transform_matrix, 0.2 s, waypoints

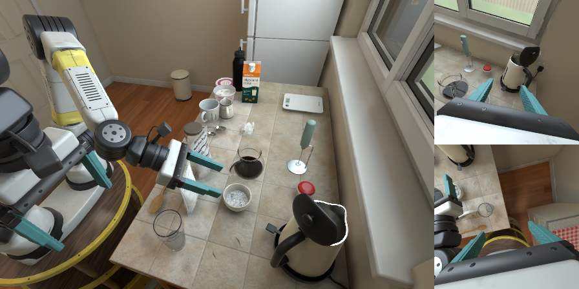R 497 -125 403, 0 0 -100, 0 -100 0, 110. L 678 78 289, 84 20 -51, 23 -97 -1, 70. Camera 798 -225 733, -25 67 -70, 95 30 -5
right matrix: 1.000 0.000 -0.001 0.497 0.000 -1.000 0.000 -0.125 -0.001 0.000 -1.000 0.403; gripper: 0.110
left matrix: 0.499 0.231 0.835 0.678 0.113 -0.973 0.201 0.078 0.859 -0.006 -0.512 0.289; gripper: 0.070

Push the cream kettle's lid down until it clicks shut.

right matrix: 1.000 0.000 -0.001 0.498 0.000 -1.000 0.000 -0.125 -0.001 0.000 -1.000 0.403
left matrix: 0.517 0.220 0.827 0.729 0.114 -0.975 0.188 0.079 0.848 -0.003 -0.530 0.296; gripper: 0.032
